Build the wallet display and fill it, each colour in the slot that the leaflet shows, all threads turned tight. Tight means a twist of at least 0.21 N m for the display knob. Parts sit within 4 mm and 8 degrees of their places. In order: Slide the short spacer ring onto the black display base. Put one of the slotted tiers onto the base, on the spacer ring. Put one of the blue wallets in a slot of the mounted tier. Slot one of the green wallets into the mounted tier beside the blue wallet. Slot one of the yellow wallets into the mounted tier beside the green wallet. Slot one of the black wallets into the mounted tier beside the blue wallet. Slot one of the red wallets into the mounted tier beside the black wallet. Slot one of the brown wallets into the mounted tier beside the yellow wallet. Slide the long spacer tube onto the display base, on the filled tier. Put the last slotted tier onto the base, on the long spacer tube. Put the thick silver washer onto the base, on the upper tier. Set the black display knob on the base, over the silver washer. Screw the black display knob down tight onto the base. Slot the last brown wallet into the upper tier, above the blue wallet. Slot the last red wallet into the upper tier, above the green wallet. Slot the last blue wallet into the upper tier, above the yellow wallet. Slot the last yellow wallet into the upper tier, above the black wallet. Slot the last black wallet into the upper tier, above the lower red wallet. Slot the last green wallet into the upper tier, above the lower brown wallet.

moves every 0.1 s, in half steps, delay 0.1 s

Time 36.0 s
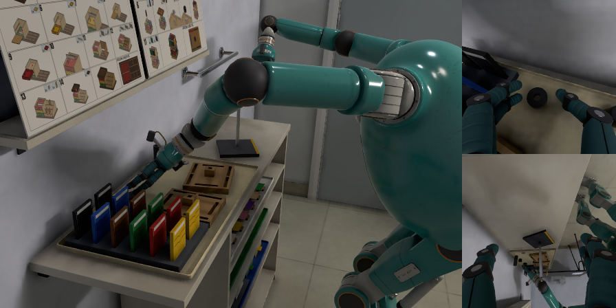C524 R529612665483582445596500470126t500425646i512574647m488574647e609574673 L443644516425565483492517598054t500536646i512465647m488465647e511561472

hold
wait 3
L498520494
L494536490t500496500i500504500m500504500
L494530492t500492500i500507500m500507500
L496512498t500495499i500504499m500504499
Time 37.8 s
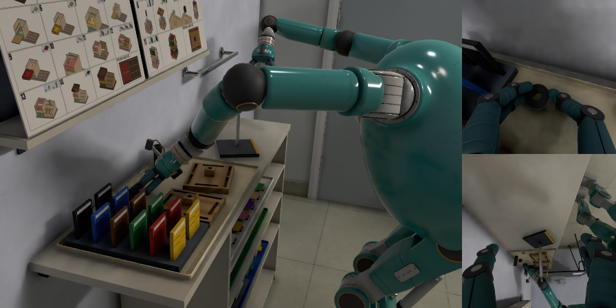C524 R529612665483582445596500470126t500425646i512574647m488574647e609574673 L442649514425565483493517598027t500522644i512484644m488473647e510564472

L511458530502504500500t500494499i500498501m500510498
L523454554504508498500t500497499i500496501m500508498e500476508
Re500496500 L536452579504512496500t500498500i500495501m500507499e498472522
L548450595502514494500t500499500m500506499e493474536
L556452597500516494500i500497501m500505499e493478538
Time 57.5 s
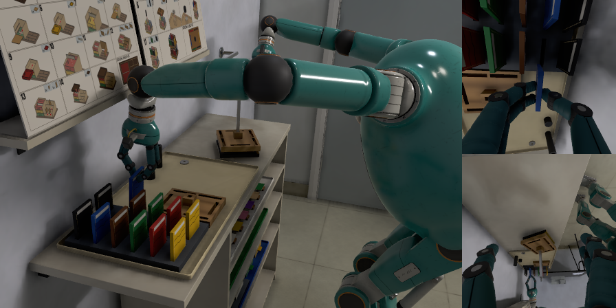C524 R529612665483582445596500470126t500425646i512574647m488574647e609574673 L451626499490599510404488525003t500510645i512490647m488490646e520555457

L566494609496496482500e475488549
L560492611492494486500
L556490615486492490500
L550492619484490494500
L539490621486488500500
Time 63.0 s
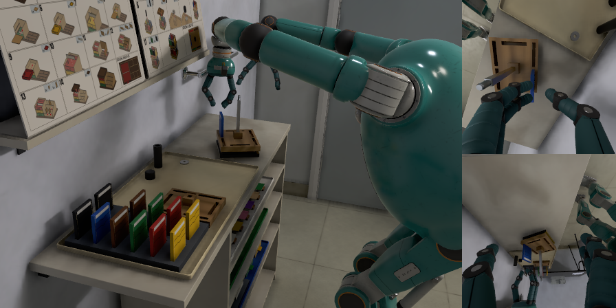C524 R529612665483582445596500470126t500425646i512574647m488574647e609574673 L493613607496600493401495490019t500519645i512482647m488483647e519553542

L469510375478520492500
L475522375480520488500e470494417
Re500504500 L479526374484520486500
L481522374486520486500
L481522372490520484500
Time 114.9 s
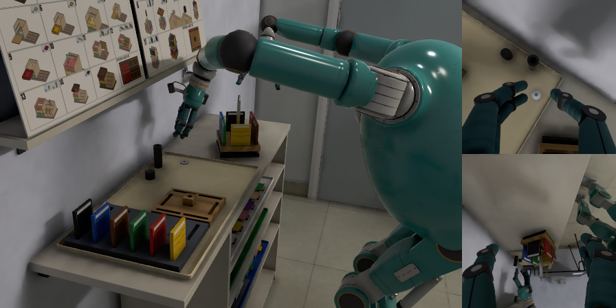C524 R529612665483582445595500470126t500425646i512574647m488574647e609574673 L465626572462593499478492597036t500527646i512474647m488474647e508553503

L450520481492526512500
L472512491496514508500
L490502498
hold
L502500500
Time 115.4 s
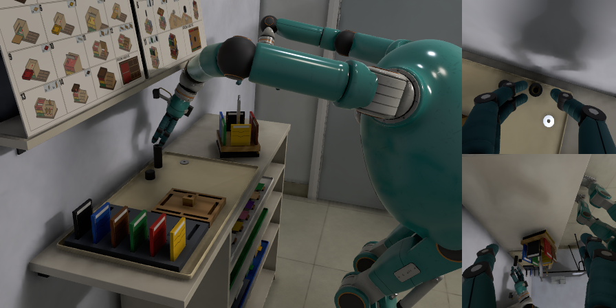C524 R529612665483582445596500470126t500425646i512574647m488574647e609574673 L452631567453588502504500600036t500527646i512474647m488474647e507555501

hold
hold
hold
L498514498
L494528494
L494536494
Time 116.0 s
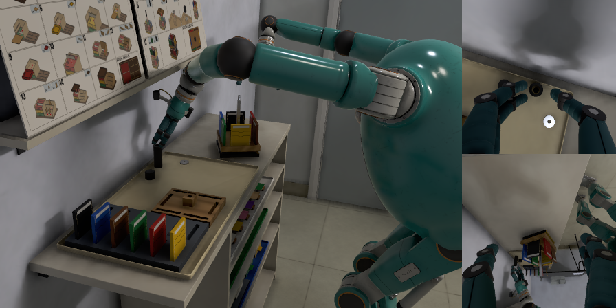C524 R529612665483582445596500470126t500425646i512574647m488574647e609574673 L452633567453588502504500600036t500527646i512474647m488474647e507556501

L494532498t500495500i500505500m500504500
L496522500i500506500m500505500
L498512500t500495500i500506500m500505500
Lt500495500i500506500m500505500
Lt500495500i500506500m500505500
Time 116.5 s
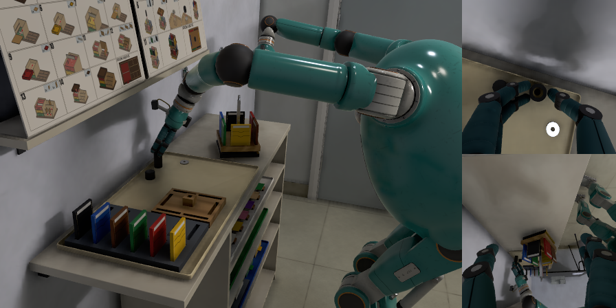C524 R529612665483582445596500470126t500425646i512574647m488574647e609574673 L450639566453588502504500600025t500522646i512480647m488479647e506560502

Lt500495500i500506500m500505500
Lt500499500i500501499m500505500
Lt500497498i500504498m500502499
Lt500491497i500507497m500505498
L500496500t500486495i500511497m500508497
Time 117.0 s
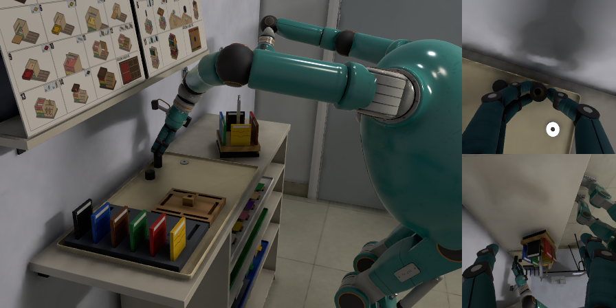C524 R529612665483582445596500470126t500425646i512574647m488574647e609574673 L451639566453588502504500600019t500519646i512483647m488483647e506560502

L500492500t500486494i500511496m500509496
L502480502t500487495i500512496m500510496
L508468506500498498500m500508497
L534460521498494496500t500490496i500511496m500506498
L563458537496490492500t500492497i500510497m500505499
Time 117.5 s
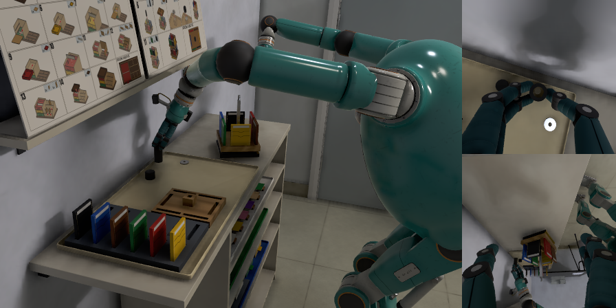C524 R529612665483582445596500470126t500425646i512574647m488574647e609574673 L452633567453588501503500600016t500517645i512483647m488485646e507558501

Re498500500 L589456550494484492500e511466548
L603454554492476492500t500491497e517460564
L603444552490470494500t500489496i500511496m500507497
L599432550492466496500t500488496i500512496
L585420548494464498500t500487495i500513495m500508497
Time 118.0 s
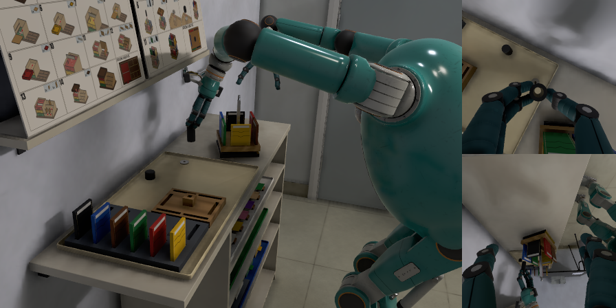C524 R529612665483582445595500470126t500425646i512574647m488574647e609574673 L477620580460591487482506598017t500517645i512483647m488485646e510548515

L569406551496464502500
L561400553500466504500t500489496i500511496m500506498
L561402555504468504500t500491497i500510497m500505499
L569416559504468506500m500504499
L579436564504472508500
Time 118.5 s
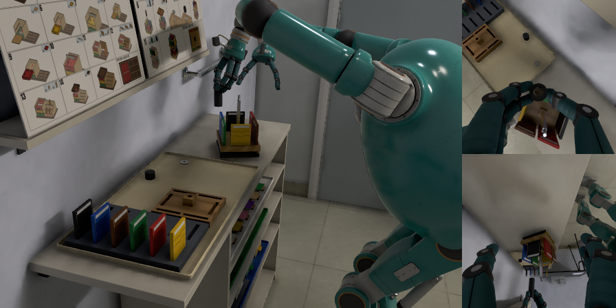C524 R529612665483582445596500470126t500425646i512574647m488574647e609574673 L496594595464590475452505587017t500517645i512483647m488484646e520538533

L573470556504478508500m500505498
L557498539502484506500
L530508521500492504500
hold
hold
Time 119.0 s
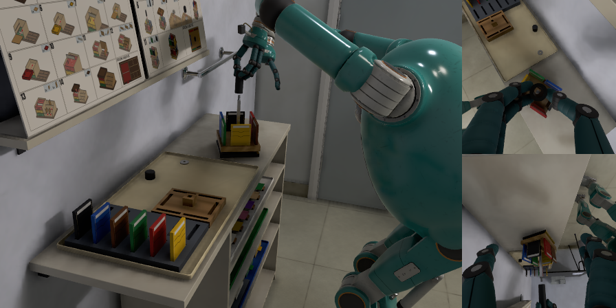C524 R529612665483582445596500470126t500425646i512574647m488574647e609574673 L510589606463588471439500579017t500518645i512483647m488485646e532535548

hold
L500500500
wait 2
L500504502504500498500
L500508504508500496500
L500514502
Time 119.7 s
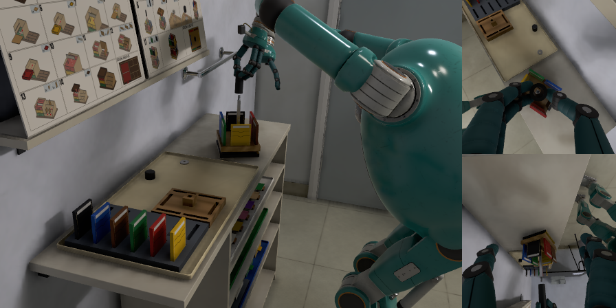C524 R529612665483582445596500470126t500425646i512574647m488574647e609574673 L510589606463589472439499579017t500518645i512483647m488485646e531535548

L502518500502500498500
L502524500e500502500
L500530500e500504502
L500536500e494514502
L500542500
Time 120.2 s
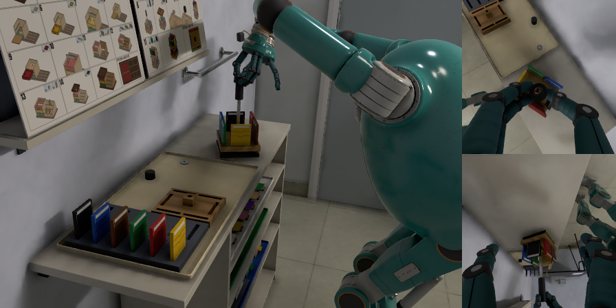C524 R529612665483582445596500470126t500425646i512574647m488574647e609574673 L510595606465590474439498579017t500518645i512483647m488485646e530537547

L500558500
L500572500
L500578502
L500576502
L500562500
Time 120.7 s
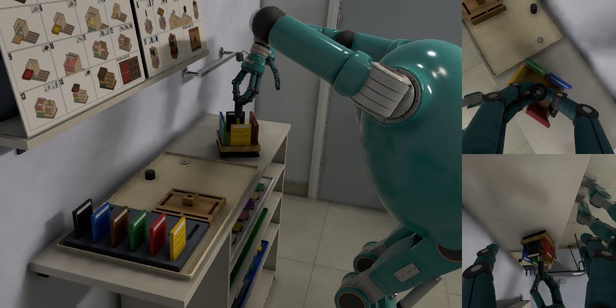C524 R529612665483582445596500470126t500425646i512574647m488574647e609574673 L510612606465590474439498579017t500518645i512483647m488485646e527545548

L500546500t500493498i500508498m500503499
L502524500t500498499i500503499m500501499
L500510500t500501500i500499500m500499500
Lt500502500i500498500m500498500
L500500500t500503500i500497500m500497500
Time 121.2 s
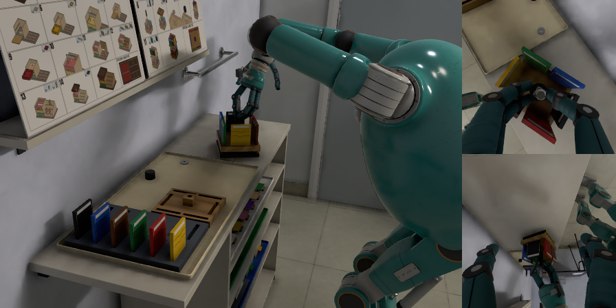C524 R529612665483582445596500470126t500425646i512574647m488574647e609574673 L510622606464590474439498579019t500519646i512482647m488483646e526550550

Lt500504500i500496500m500496500
Lt500506500i500493499m500493500
Li500495499
hold
L500492500i500499500
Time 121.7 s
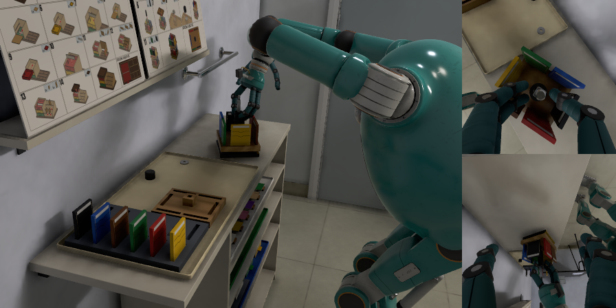C524 R529612665483582445596500470126t500425646i512574647m488574647e609574673 L510622606464590474439498579033t500526646i512475647m488476646e526550550

L504472502
L498456496498498500500t500505500i500496500m500495500
L477462474494494500500
L455480445490488500500
L440500419486486500500
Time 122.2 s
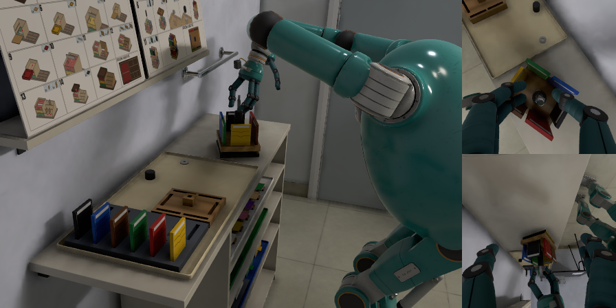C524 R529612665483582445596500470126t500425646i512574647m488574647e609574673 L507614602465589471436501577041t500530646i512472647m488472646e526547548

L436512401484486500500i500499500
L442520393484488500500
L452524389484490500500e467498437
L462526387484492498500
L468526385486494498500
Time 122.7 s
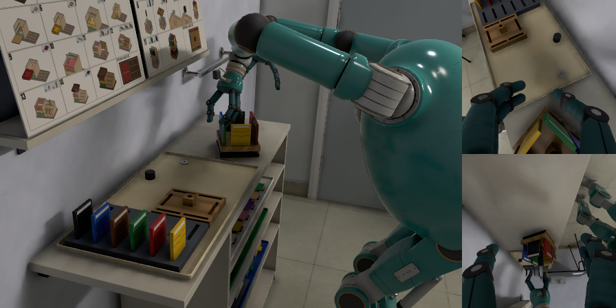C524 R529611665483582445596500470126t500425646i512574647m488574647e609574673 L493619574470584454428512568043t500531646i512471647m488471646e516546532

L472530383486496500500
L474528383488494502500
L474528383490492504500
L472528383492490504500e490502424
L472530383492488506500e494504428
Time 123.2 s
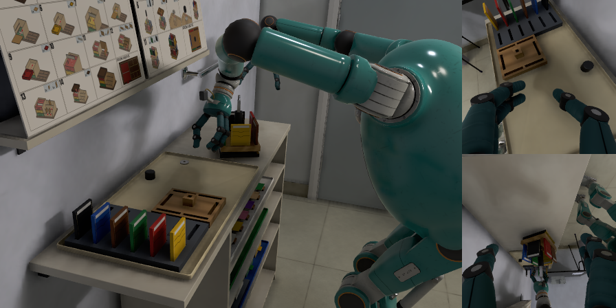C524 R529612665483582445595500470126t500425646i512574647m488574647e609574673 L486626541472578444424518563043t500531646i512471647m488471646e510547510

L474530385492486506500e495510430
L476532387490484506500e497514436
L480534394490482504500e499518442
L486532416492486504500e501514456
L491524442494492502500
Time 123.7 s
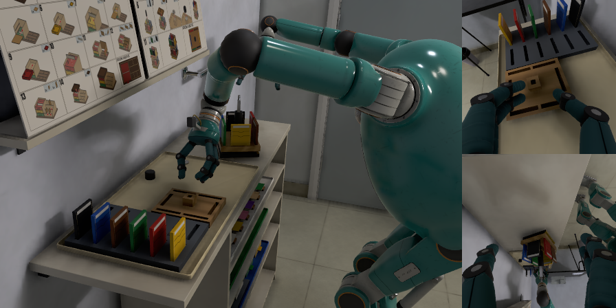C524 R529612665483582445595500470126t500425646i512574647m488574647e609574673 L480635511478572434415519549043t500531646i512471647m488471646e509550492

L497512474496496502500
hold
L500500500500500500500
L500500500
hold
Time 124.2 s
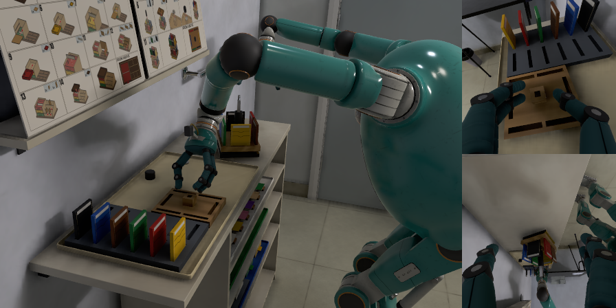C524 R529612665483582445596500470126t500425646i512574647m488574647e609574673 L479637505479570432414519547043t500531646i512471647m488471646e509552488

hold
hold
L502512494
L504524488500498500500
L502530486
L498528492t500495500i500504500m500504500
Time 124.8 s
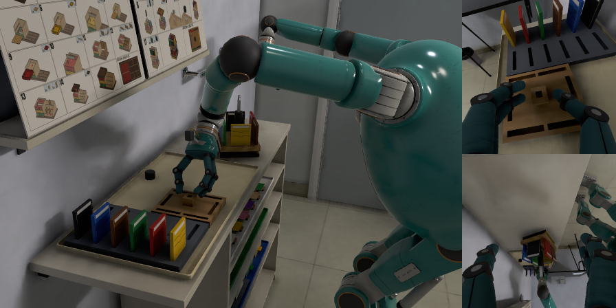C524 R529612665483582445596500470126t500425646i512574647m488574647e609574673 L480641504480571432413519546043t500531646i512471647m488471646e508553488

L498520496t500488500i500512500m500511500
L500510498t500488500i500512500m500511500
L500504498t500493498i500505499m500505499
Lt500485494i500511496m500511496
Lt500477489i500518493m500517493
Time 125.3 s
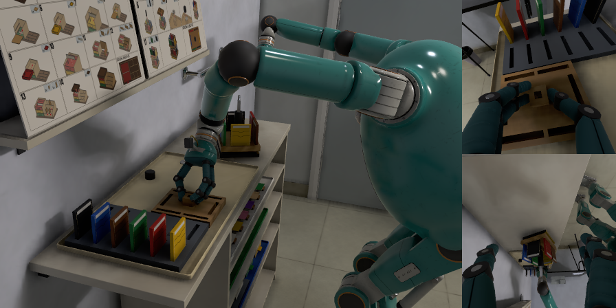C524 R529612665483582445596500470126t500425646i512574647m488574647e609574673 L480644503480570432413519546024t500521645i512480646m488480646e508555488

Lt500480491i500515495m500516494
Lt500479490m500519493
Lt500478489i500504499m500521492
Li500504500
Lt500478490
L500498500t500479490i500503500
L500494500t500480491
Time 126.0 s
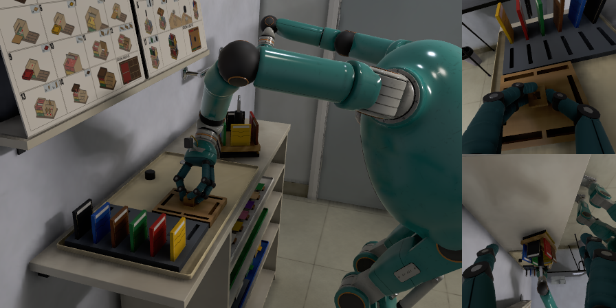C524 R529612665483582445596500470126t500425646i512574647m488574647e609574673 L480644503480570432413520546016t500517644i512489643m488480646e508555488

L500480500i500503500m500521492
L500466506502502500500t500481492i500502500
L499456528502508500500t500485494i500500501m500520493
L501446556504514498500t500491497i500496502m500513496
L502440580506522498500t500490496i500497501e505464534
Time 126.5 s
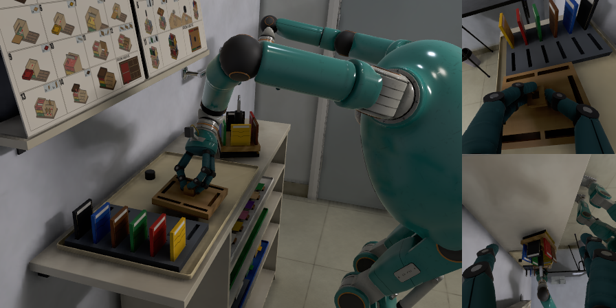C524 R529612665483582445596500470126t500425646i512574647m488574647e609574673 L480637507477571434415519550016t500516644i512489644m488479647e509552487

L504438596506528498500m500514495
L508438604504532496500t500488496i500500501m500518494
L510440604502532496500
L512440604502532498500
L514440604502532500500t500491496i500498500m500514495
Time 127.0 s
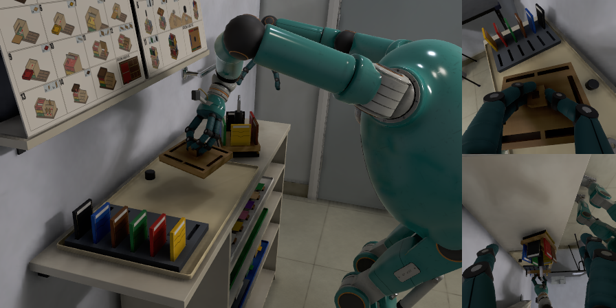C524 R529612665483582445596500470126t500425646i512574647m488574647e609574673 L481620534463575445433519571016t500516645i512488645m488478647e510544499

L516440604500532500500t500493497i500496501m500512496e517470560
L520442604500532500500t500494498i500495502m500511497e521470564
L524446605500532502500t500495498e523472560
L528448603500532502500t500494498i500498501m500512496
L534450603500534502500t500494498m500511496
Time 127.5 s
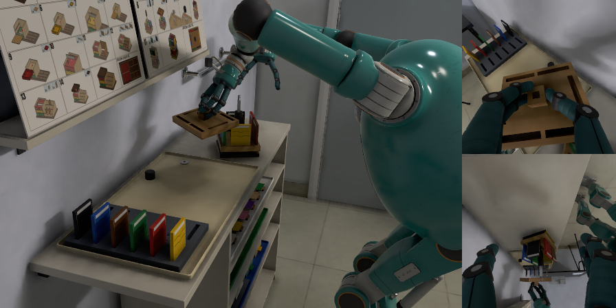C524 R529611665483582445596500470126t500425646i512574647m488574647e609574673 L485605563448575459457519588019t500517645i512484647m488479647e515536515

L542454603500534504500t500495498
L550462603500534506500
L558468599498536506500m500510497
L566478593498536504500t500493498m500512496e539486559
L570486585500534504500i500501500e539488555
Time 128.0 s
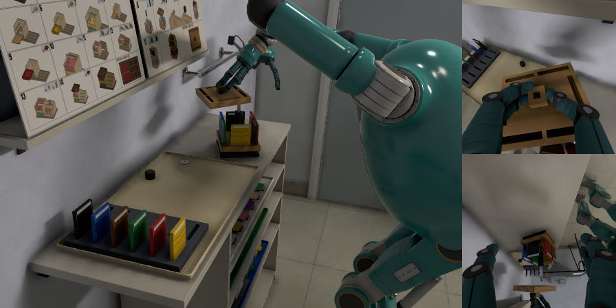C524 R529612665483582445596500470126t500425646i512574647m488574647e609574673 L498594591434572477487519597020t500518645i512484647m488479647e523532532

L563496567500528504500t500492497e531494543
L547504547500520502500e521500530
L525506525500512500500t500493497i500499500m500510497
Lt500493498
hold
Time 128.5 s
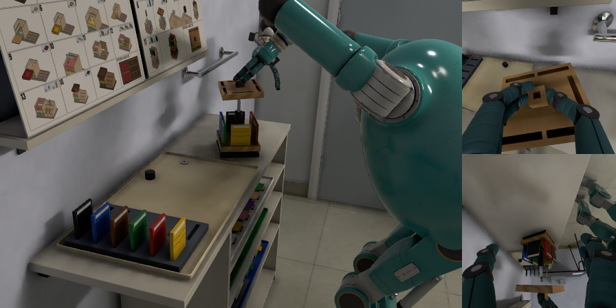C524 R529612665483582445596500470126t500425646i512574647m488574647e609574673 L510594605430571490506519598019t500518645i512484646m488480647e531531543

Lm500512496
hold
Lm500510497
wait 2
L502506504498496506500t500494498m500509497
L502514506496494512500
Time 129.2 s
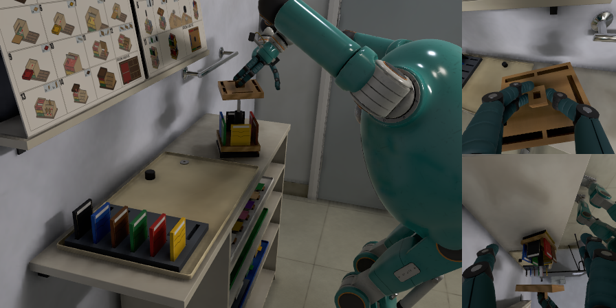C524 R529612665483582445596500470126t500425646i512574647m488574647e609574673 L510594605430571491506519598020t500518646i512484646m488480647e530531543

L502518504i500499500m500508497
L500518500
L498522498
L500530500m500511496
L502536502t500493497i500501500m500512496
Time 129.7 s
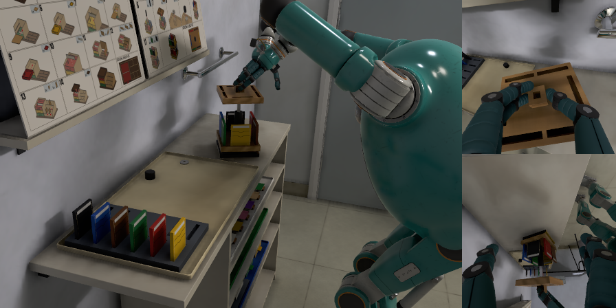C524 R529612665483582445596500470126t500425646i512574647m488574647e609574673 L510599606426567487502521598020t500518646i512484646m488479647e532534547

L502540500t500492497
L500540500m500512496
L500538500t500494498m500509497
L500522500t500498499m500503499
L502508500t500501500i500499500m500499500
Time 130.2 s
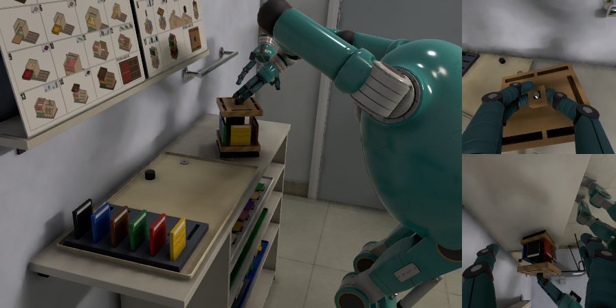C524 R529612665483582445596500470126t500425646i512574647m488574647e609574673 L510609606426567487502521598019t500518645i512484646m488479646e531539550

Lt500502500i500497500m500498500
Lt500503500i500496500m500497500
L500502500t500504500i500495500m500496500
Lt500509500i500490500m500492500
Lm500496500
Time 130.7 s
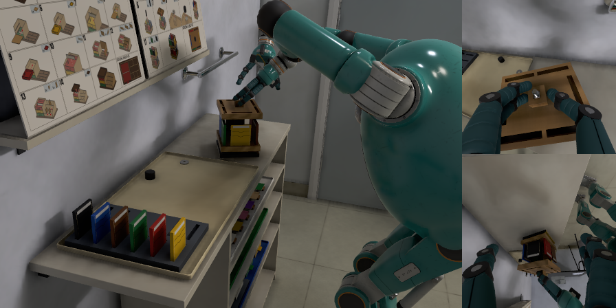C524 R529612665483582445596500470126t500425646i512574647m488574647e609574673 L510610606426567487503521598027t500522646i512480646m488476647e530540550

hold
L502496500
L514488502
L528480505
L536476507
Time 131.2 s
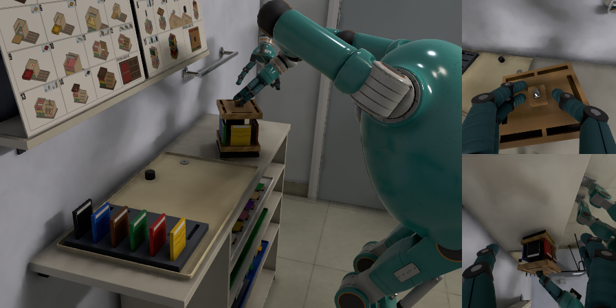C524 R529612665483582445596500470126t500425646i512574647m488574647e609574673 L511609606426567487502521598041t500530646i512472646m488472647e531539550

L536474505
L534476505500498500500
L528480505
L516488504
hold
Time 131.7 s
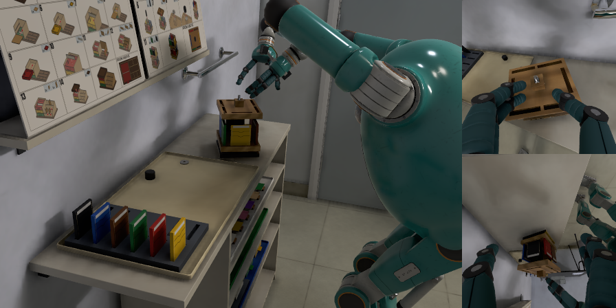C524 R529612665483582445596500470126t500425646i512574647m488574647e609574673 L520603608427567487502521598041t500530646i512472646m488472647e535536552

hold
hold
Lt500503501i500497501m500497501
Lt500515504i500485504m500485504
Lt500531503i500469503m500472503
Lt500536500i500466500m500462499
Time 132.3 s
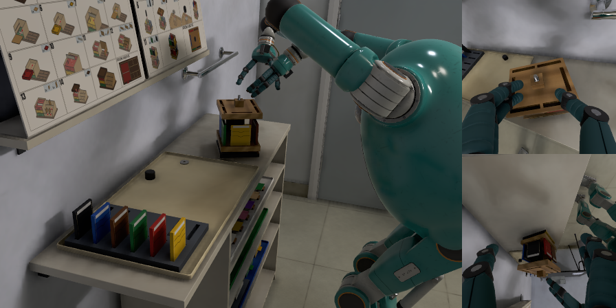C524 R529612665483582445596500470126t500425646i512574647m488574647e609574673 L521603608427567487502521598060t500539649i512463649m488462650e536536553

Lt500529497i500470497m500473497
Lt500516496i500482496m500482496
Lt500508497
hold
Lt500501500i500500499m500500499
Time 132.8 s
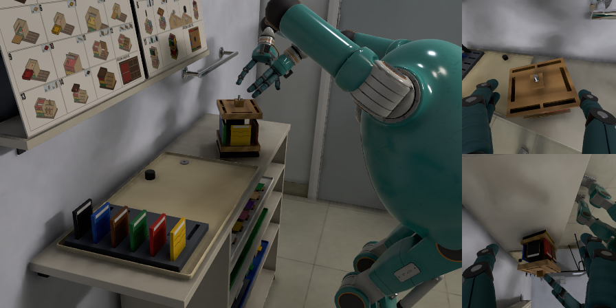C524 R529612665483582445596500470126t500425646i512574647m488574647e609574673 L521603608427567487502521598126t500574646i512427647m488427647e536536553

L492502496500496498500t500490500i500509500m500509500
L478506490502490496500t500488500i500513500m500512500
L464510483504484494500t500489499i500512500m500512500
L452510479506478490500t500492500i500512500m500511500
L443508473508474488500t500494500i500512500m500511500
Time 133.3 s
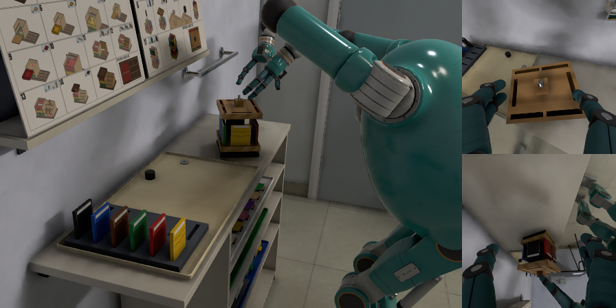C524 R529612665483582445596500470126t500425646i512574647m488574647e609574673 L515604605430570482494519598105t500562646i512441647m488441647e533537551

L435508467512470488500t500494500i500512500m500511500e467506463
L429510463516466486500t500494500i500512497m500511499
L425510460518464484500t500493500i500512492m500511494
L423514460520464486500t500492500i500513486m500512489
L425520462520466488500t500491498i500512487m500512485
